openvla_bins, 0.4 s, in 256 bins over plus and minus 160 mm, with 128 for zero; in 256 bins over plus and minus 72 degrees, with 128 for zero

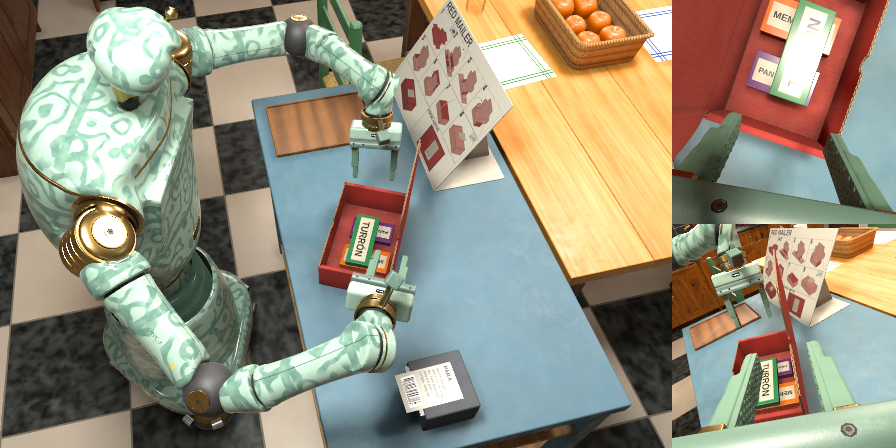R 99 67 1106, 24 -60 76, 97 20 -14, 40. L 86 -117 1386, -1 82 57, -99 -8 10, 72. Base. Camera 1213, -1 -58 -82

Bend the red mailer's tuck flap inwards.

140 93 153 128 128 128 93 172 71 158 98 120 122 168 128 128 128
